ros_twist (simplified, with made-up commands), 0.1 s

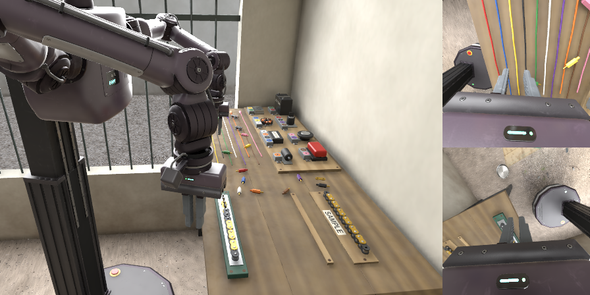R 423 -338 193, 0 0 -100, -100 9 0, 10. L 345 383 72, 0 -1 -100, 100 8 0, 28. Base. Camera 538 -833 596, -12 89 -44, 99 14 2

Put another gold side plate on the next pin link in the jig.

right_twist: {linear: {x: 0.000, y: 0.000, z: 0.000}, angular: {x: 0.00, y: 0.00, z: 0.00}}
right_gripper: {position: 0.010}
left_twist: {linear: {x: -0.061, y: 0.257, z: 0.007}, angular: {x: -0.02, y: -0.05, z: -0.14}}
left_gripper: {position: 0.028}
cmd_vel: {linear: {x: 0.000, y: 0.000}, angular: {z: 0.00}}
